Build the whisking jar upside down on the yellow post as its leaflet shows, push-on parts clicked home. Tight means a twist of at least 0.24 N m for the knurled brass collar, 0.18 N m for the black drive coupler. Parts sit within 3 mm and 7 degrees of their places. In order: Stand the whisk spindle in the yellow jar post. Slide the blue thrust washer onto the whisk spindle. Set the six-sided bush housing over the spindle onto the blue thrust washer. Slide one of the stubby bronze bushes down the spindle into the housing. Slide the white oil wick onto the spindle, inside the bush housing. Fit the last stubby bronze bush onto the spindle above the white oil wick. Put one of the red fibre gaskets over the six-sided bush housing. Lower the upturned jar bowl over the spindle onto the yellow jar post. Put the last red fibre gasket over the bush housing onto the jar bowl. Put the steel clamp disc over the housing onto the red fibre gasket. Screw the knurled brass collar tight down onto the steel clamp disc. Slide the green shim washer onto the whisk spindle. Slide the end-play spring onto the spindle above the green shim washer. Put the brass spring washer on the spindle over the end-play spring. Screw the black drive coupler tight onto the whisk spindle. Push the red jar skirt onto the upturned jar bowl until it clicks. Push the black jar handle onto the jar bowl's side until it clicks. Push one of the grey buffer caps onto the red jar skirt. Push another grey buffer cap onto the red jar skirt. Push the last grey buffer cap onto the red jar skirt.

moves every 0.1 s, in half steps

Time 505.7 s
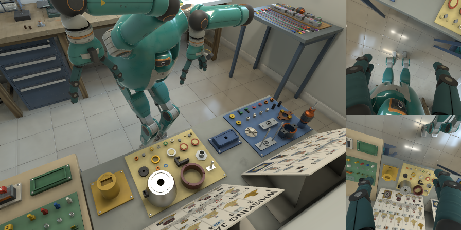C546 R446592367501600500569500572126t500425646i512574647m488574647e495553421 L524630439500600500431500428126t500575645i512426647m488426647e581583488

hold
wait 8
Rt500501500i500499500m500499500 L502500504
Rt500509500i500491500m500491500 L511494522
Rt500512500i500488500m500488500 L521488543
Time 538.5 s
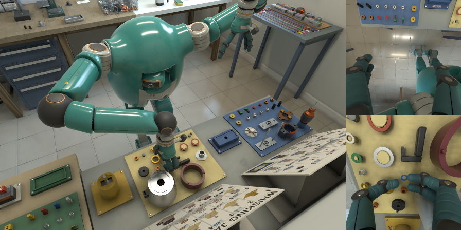C546 R495671349500600500552500415015t500484630i512515631m488515631e424596346 L569607450500600500411500455126t500575645i512426647m488426647e600577512

R500506500
R500508500
R500510500
R500510500
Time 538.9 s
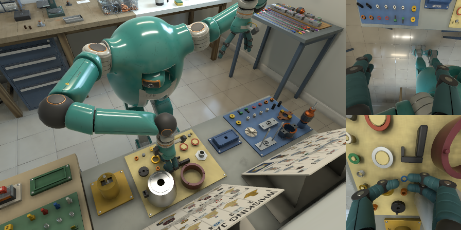C546 R495673349500600500552500415015t500484630i512515631m488515631e424597346 L569607450500600500411500455126t500575645i512426647m488426647e600577512

R500510500
R500510500
R500510500
R500506500
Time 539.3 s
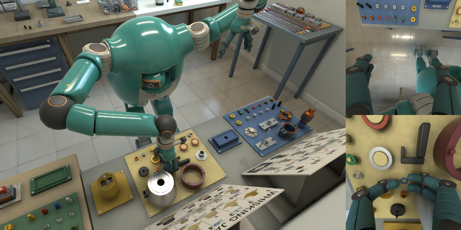C546 R495675349500600500552500415015t500484630i512515631m488515631e424598345 L569607450500600500411500455126t500575645i512426647m488426647e600577512

hold
R500502500
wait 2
R500504500
R500506500
R498506500
hold
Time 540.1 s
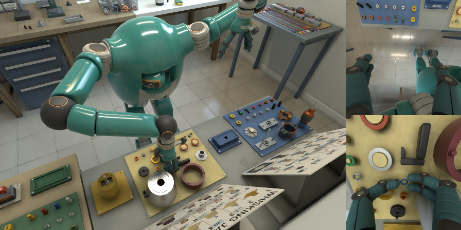C546 R496675350500600500552500415014t500484629i512515631m488515631e424599345 L569607450500600500411500455126t500575645i512426647m488426647e600577512

hold
hold
Rt500506500i500495500m500495500
hold
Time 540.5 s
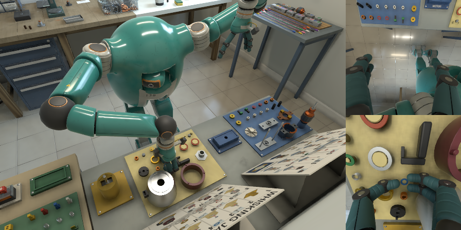C546 R495676349500600500552500415010t500486629i512513630m488513631e424599345 L569607450500600500411500455126t500575645i512426647m488426647e600577512

Rm500495500
Rt500504500i500495500m500495500
Rt500498500i500500501m500495500
Rm500495500
